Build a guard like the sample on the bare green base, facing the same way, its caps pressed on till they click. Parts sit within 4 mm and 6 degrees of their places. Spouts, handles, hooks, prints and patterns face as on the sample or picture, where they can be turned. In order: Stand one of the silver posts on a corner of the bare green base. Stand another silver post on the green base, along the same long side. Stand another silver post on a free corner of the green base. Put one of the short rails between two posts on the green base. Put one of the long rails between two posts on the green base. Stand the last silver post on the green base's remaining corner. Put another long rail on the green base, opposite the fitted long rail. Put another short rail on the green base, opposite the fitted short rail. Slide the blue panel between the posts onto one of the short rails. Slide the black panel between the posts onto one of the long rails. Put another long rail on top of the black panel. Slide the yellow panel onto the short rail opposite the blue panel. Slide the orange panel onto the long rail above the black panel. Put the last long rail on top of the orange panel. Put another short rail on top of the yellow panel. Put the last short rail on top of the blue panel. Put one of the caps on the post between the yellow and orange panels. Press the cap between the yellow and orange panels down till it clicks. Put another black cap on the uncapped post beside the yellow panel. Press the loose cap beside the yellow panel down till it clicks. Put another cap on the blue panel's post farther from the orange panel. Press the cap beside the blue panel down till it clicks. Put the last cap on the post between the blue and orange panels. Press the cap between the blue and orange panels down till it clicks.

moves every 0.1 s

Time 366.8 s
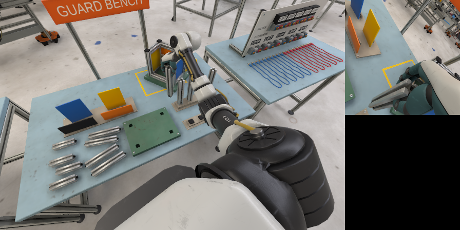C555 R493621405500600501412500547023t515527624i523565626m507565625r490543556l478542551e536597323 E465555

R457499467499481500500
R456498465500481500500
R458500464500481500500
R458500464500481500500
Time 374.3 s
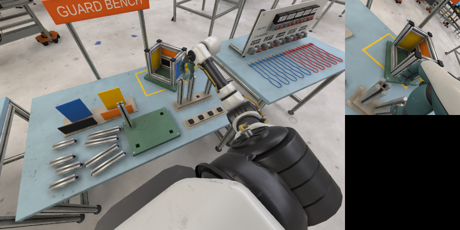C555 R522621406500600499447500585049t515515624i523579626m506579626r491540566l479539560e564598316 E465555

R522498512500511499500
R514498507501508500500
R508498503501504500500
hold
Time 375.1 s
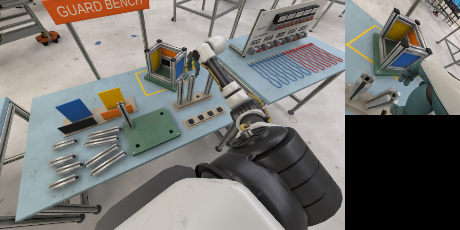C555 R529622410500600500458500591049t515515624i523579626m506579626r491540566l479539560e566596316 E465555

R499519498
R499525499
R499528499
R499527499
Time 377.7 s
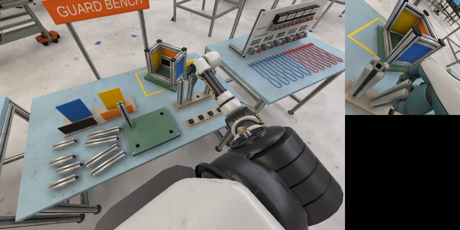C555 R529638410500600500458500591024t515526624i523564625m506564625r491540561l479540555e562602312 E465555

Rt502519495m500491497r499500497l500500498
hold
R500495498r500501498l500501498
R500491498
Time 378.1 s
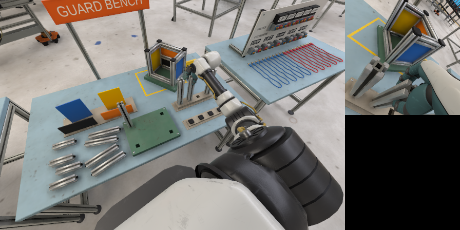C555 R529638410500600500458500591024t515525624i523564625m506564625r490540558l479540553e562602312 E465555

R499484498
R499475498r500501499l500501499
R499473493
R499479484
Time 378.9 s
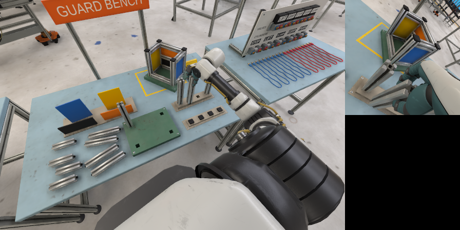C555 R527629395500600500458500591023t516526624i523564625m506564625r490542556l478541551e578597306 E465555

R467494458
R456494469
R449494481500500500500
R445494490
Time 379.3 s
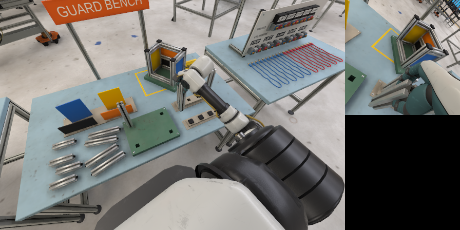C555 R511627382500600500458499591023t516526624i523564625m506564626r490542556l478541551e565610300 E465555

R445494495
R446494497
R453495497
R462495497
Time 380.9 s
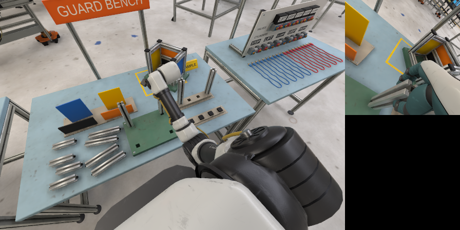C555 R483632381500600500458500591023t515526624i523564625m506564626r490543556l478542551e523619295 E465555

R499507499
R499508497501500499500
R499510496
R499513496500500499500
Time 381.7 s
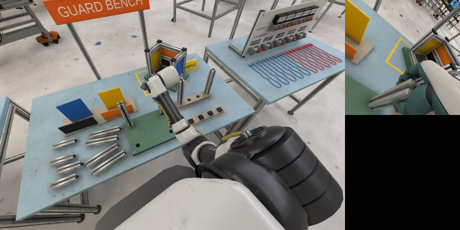C555 R482636382501600503458498591022t514526623i524563625m506563624r490543556l478542551e523620294 E465555

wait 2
R499507498
R499503498
R499498499
R499493499m500493498
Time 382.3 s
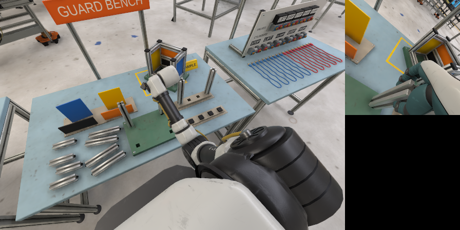C555 R482635382501600502458499591023t514525624i524563625m506563624r490543556l478542551e523620294 E465555

R499488498
R499483498
R499484498
R500487498
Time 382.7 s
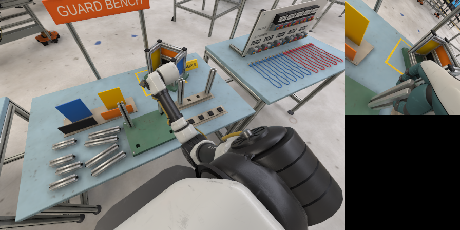C555 R482631381501600501458499591023t514526624i524564626m506564625r490543556l478542551e522619295 E465555

hold
R500494499
hold
hold
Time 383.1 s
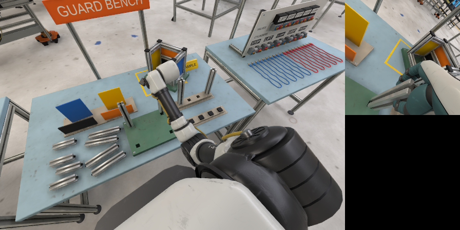C555 R482630381501600501458499591023t514526624i524564626m506564625r490543556l478542551e522619295 E465555

hold
R500500499
R500504500t501518495i499490497m500491497
R500508500
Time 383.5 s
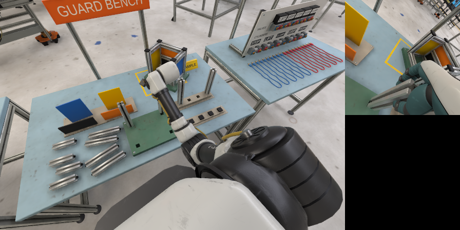C555 R482632382501600501458499591023t514526624i524564626m506564625r490543556l478542551e522619295 E465555

R500508500
R500508499
R500508499
R499509498501499500500
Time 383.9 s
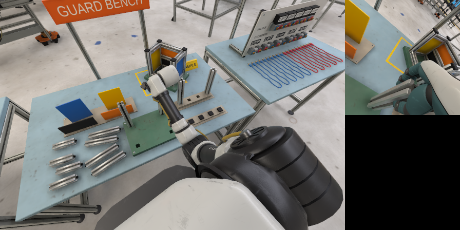C555 R482636382501600501458499591023t514526624i524564626m507564625r490543556l478542551e523620294 E465555

R499509497
R499507496501499499500
R499505497
R499502497501499500500
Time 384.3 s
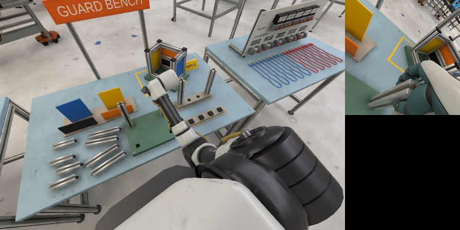C555 R482640381502600503457498590023t514526624i524563626m507564625r490543556l478542551e523621292 E465555

R500500498
R500500498500500500500
R500500499
hold
Rt501509498i499495499m500495499
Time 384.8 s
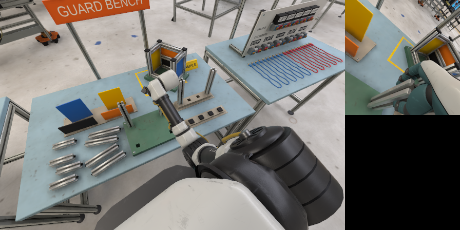C555 R482640382502600503457498590023t514526624i524564626m507564625r490543556l478542551e523621292 E465555

Rt501500500i500500501m500499500
R500499499t500498500i500502500m500502500
Rt500496500i500504500m500504500
Rt500491500i500513499m500512500r500499502l500500502
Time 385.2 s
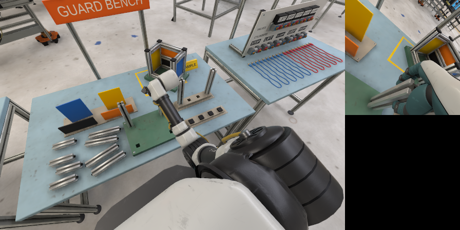C555 R482640382502600503457498590028t514523624i524566626m507566626r490543556l478542551e523621292 E465555

Rt500487500i500514499m500514500r501497503l500499504
Rt500492500i500510499m499510499r500498506l500499503
Rt500499500i499503500m499503500r500499504l501498505
hold
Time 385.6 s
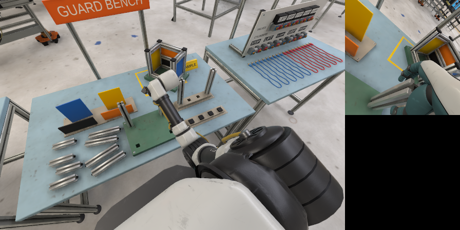C555 R482640381502600503457498590050t514514624i524579625m506579625r490540561l478540556e523621292 E465555

R499497498r500500502
R499493498r500500502l500500502
R500487499r500500502
R500480499r500500502
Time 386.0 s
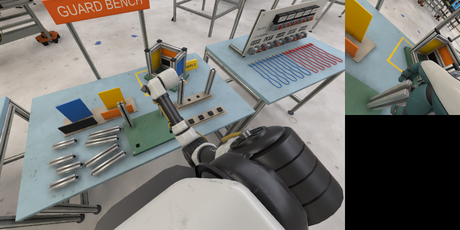C555 R482637381502600503457498590049t514515624i523579626m506578626r490540564l478539559e523621292 E465555

R500474499r500500502l501500501
R499470499r500500502
R500471499
R505475502
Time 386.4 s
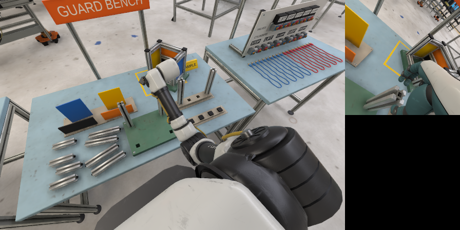C555 R482626381502600503456498590049t514515624i523579626m506578626r490540566l479539560e521619296 E465555

R512481506
R524489512
R533494517
R542497522
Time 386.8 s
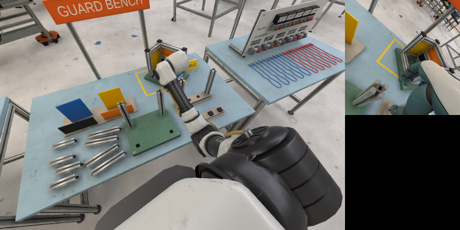C555 R493623387502600503456498590049t514515624i523579626m506578626r490540566l479539560e532616303 E465555

R547497525
R550497526499500501500
R548496526
R549497526
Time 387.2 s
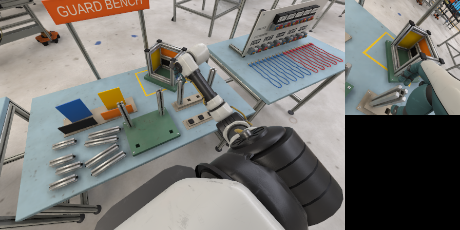C555 R510622397501600502456499590049t514515624i523579626m506578626r490540566l479539560e555607310 E465555

R548497526
R549497527500500500500
R549497527
R549496527
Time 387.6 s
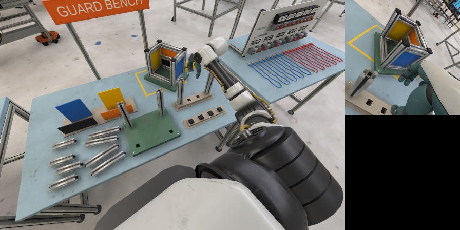C555 R533622410501600501456499590049t514515624i523579626m506578626r490540566l479539560e570595314 E465555

R548496526
R548497526500500500500
R547497526
R542497523500501500500
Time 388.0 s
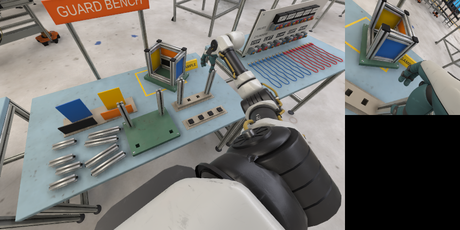C555 R552621421500600501456500590049t514515624i523579626m506578626r490540566l479539560e572587319 E465555

R535497518
R524498512
R513498506
R505498501
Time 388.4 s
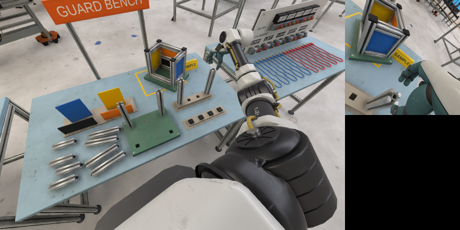C555 R561621425500600500457500590049t514515624i523579626m506578626r490540566l479539560e568582324 E465555

R502497499
R500497498500500500500
hold
hold
hold
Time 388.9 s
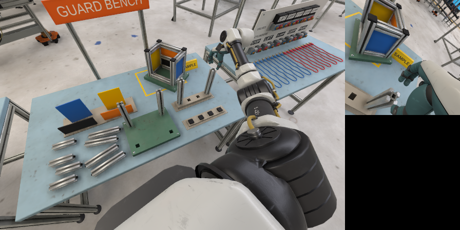C555 R562621426500600500457500590049t514515624i523579626m506578626r490540566l479539560e568582325 E465555

R499503498
R499509498500501500500
R499519498
R500525498500501500500
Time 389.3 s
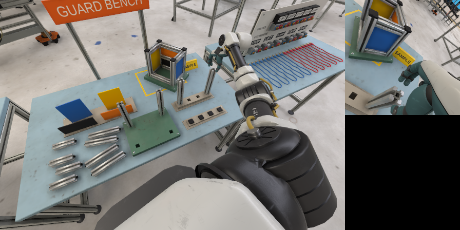C555 R562627426500600500458500591049t514515624i523579626m506578626r490540566l479539560e567583325 E465555

R499528498
R499526498
R499519498
R499512497
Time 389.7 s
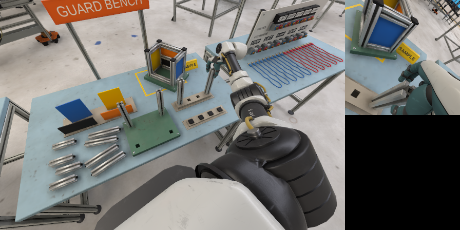C555 R561637426500600500458500591049t514515624i523579626m506578626r490540566l479539560e563585325 E465555

R500504498
hold
R499498498
R499498497
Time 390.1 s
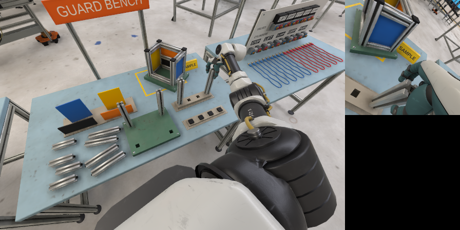C555 R561638426500600500458500591049t514515624i523579626m506578626r490540566l479539560e563586325 E465555

hold
hold
Rt501505500i500495500m500494500
hold
Rt500505500i500495500m500494500
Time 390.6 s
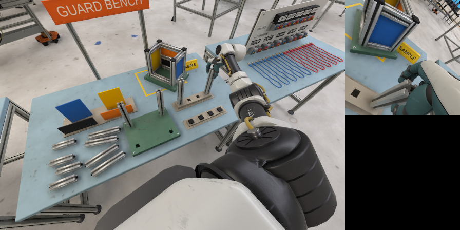C555 R561638426500600500458500591041t515518624i523575626m506574626r490540566l479539560e563586325 E465555

Rt500504500i500494500m500494500
Rt500504500i500494500m500494500
Rt500504500i500494500m500494500
Rt500504500i500494500m500494500
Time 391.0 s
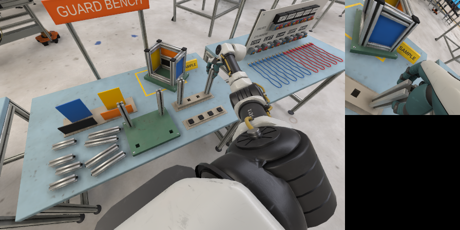C555 R562638426500600500458500591030t515523625i523568626m506567626r490540566l479539560e563586325 E465555

Rt500505500i500494500m500494500
Rt500500499i500494500m500499499
Rt501505499i500498499m500497498
Rt501513497i499496498m500494497r500500498l500500498
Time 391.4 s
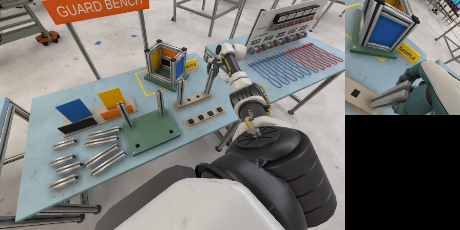C555 R562638426500600500458500591026t515522624i524564626m506564625r490540566l479539560e563586325 E465555

Rt502521495i499493497m500491497r500500497
Rt502520495i499491498r500500497l501500497
Rt501516496i499492498r500500497
Rt501513497i499493498m500493497r500500497l501501497
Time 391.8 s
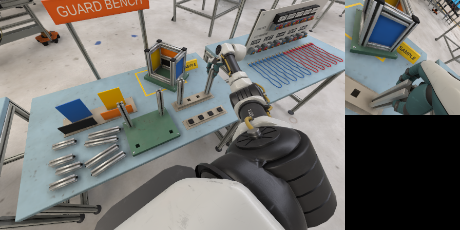C555 R561638426500600500458500591024t515525624i524564626m506564626r490540562l479539557e563586325 E465555

Rr500500497
Rr500500497l500500498
Rm499493498r500501497l500500498
R499495498
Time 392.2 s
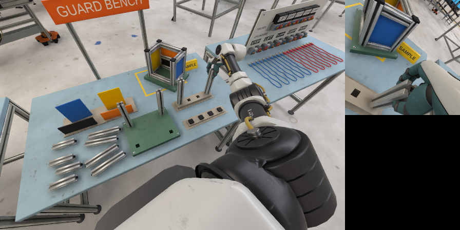C555 R562638426500600500458500591024t515525624i523564625m507564625r490540559l479540554e563586325 E465555

R499490498r500501498l500501498
R499483498
R499475497t501515496m500492497r500501499l500501498
R497473492t501517495i499492497
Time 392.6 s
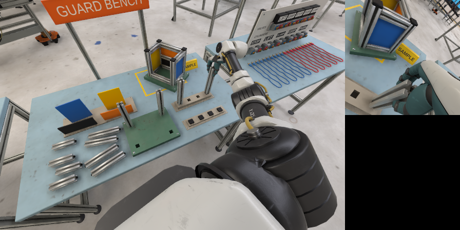C555 R561634425500600500458500591024t515525624i523564625m506564626r490541557l478541552e565585324 E465555

R491479485t501519495i499491497m500491496r499501499l500501499
R483488476r499501499
R475493468
R469494461
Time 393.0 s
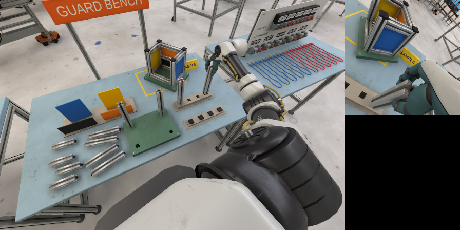C555 R555629418500600500458500591024t515525624i524564625m507564626r490542556l478542551e576587316 E465555

R466495457500500500500
R464495456
R464495456
R464495456
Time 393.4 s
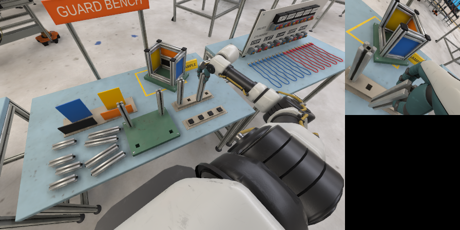C555 R541628401501600501458500591023t515525624i524564625m507564626r490542556l478542551e588584307 E465555

R464495456
R464495456
R464495457
R463496457
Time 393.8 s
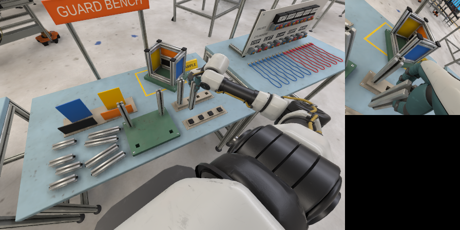C555 R527627383501600501458500591023t515525624i524564625m507564626r490542556l478542551e593584302 E465555

R464496457
R464496458
R466496459
R466496461
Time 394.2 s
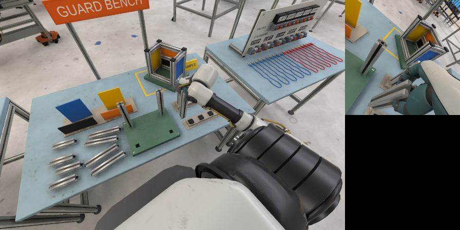C555 R513626367500600501458499591023t515525624i524564625m507564626r490542556l478542551e579605293 E465555

R468496462
R469496465
R473496469
R477498474
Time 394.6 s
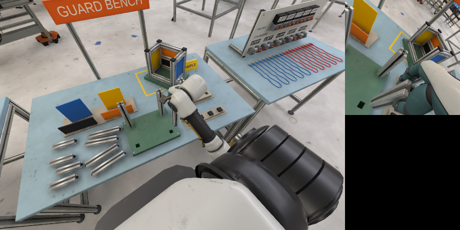C555 R502625353500600501458499591023t515525624i524564625m507564626r490542556l478542551e549624279 E465555

R485504483
R492509490
R497512496
R499510498
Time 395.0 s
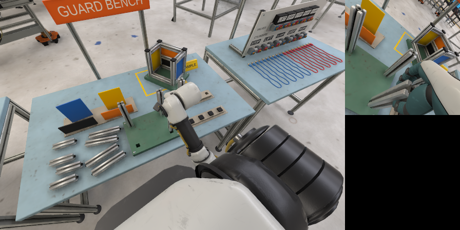C555 R498629348500600500458500591023t515525624i524564625m507564626r490542556l478542551e538628270 E465555

R499505499
hold
R498498499
hold
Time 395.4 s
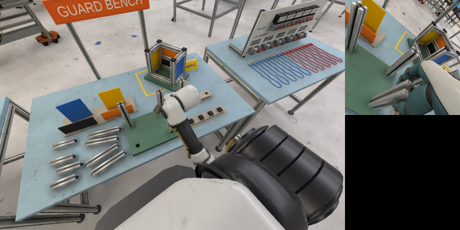C555 R498631348500600500458500591023t515525624i524564625m507564626r490542556l478542551e538628269 E465555

hold
hold
hold
R499498500
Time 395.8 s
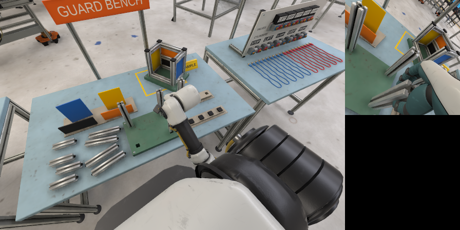C555 R498631348500600500458500591023t515525624i524564625m507564626r490542556l478542551e538628269 E465555

Rt502519495r500501500
hold
hold
R499501500
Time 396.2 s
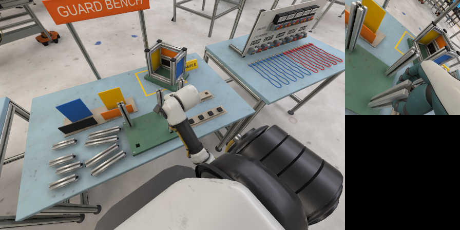C555 R498631348500600500458500591023t515525624i524564625m507564626r490543556l478542551e538628269 E465555

R500505501
R500508501
R499508500
R498508499501499500500
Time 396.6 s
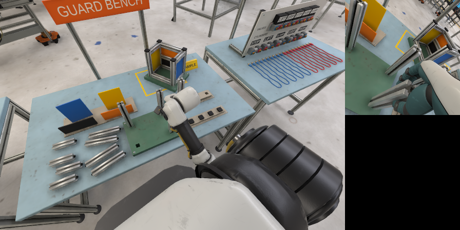C555 R498634349500600500458500591023t515525624i524564625m507564626r490543556l478542551e540628268 E465555

R498509499
R498508499500499499500
R498507499500499499500
hold
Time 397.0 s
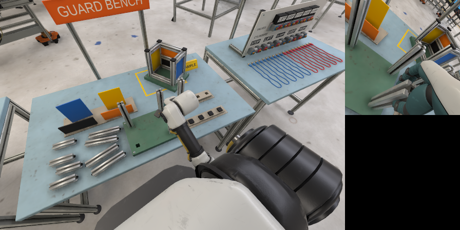C555 R498638349501600501457500590023t515525624i524564625m507564625r490543556l478542551e540628265 E465555

hold
R499500499t502514496i499493498m499493497
Rt500505499i500498499m500498499
Rt500499500i500501500m500501500
Rt500497500i500503500m500503500
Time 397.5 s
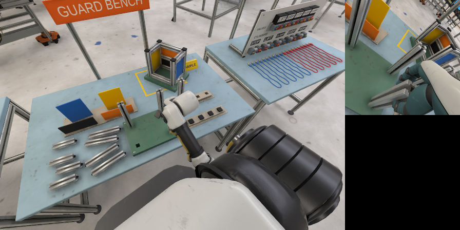C555 R498638349501600501456500590026t515524624i524565625m506565626r490543556l478542551e540628265 E465555

Rt500495500i500505500m500505500
Rt500488500i500514500m500515500r500498503l500498504
Rt500491500i500512500m500512500r500499503l500499503
Rt500496500i500507500r500498506l501498505
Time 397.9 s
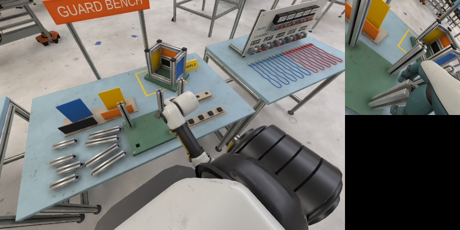C555 R498639349501600501456500590049t515514624i524578625m506578626r490542559l478540554e540628265 E465555

Rl501500503
R499496500r500500502l500500503
R499493500t500501500r500500502l500500502
R499487500r500500502
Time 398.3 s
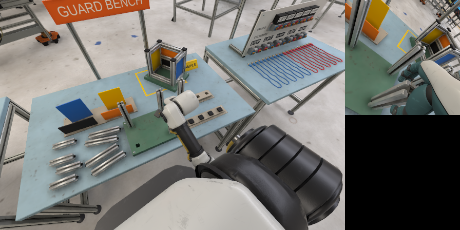C555 R498637349501600501456500590049t515515624i524578625m506579625r490541563l478540558e540628266 E465555

R499480499l501500501
R499474499r500500502l501500501
R499474499
R498477500
